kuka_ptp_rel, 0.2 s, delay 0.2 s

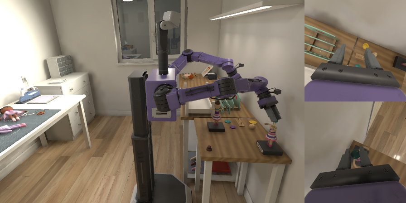R joints 104 5 65 58 45 107 72, 671 -123 990, 35 -49 -80, -82 -58 0, 29. L joints 133 54 48 105 62 70 42, 610 302 1045, 56 11 -82, 20 -98 0, 59. Torso joints 733. Base. Camera 134 -1096 1482, -14 92 -37, 99 13 -5

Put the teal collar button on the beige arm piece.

R: PTP_REL {A1 -0.50, A2 -0.06, A3 -0.06, A4 -0.06, A5 -0.17, A6 -0.36, A7 0.45}
R: GRIP(0.0)
